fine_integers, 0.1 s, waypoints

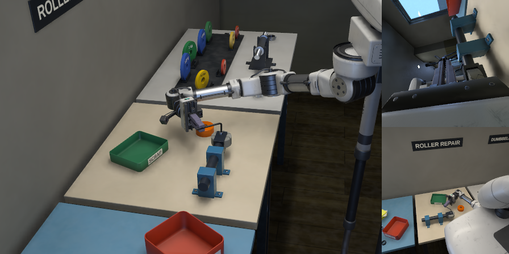R 707 -51 132, -42 91 0, 0 0 -100, 5. Base. Camera 674 1361 984, 4 -86 -52, -100 -2 -5
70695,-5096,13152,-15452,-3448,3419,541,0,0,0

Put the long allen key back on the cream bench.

69795,-6282,14910,-15444,-3450,3415,0,-7,-18,-9
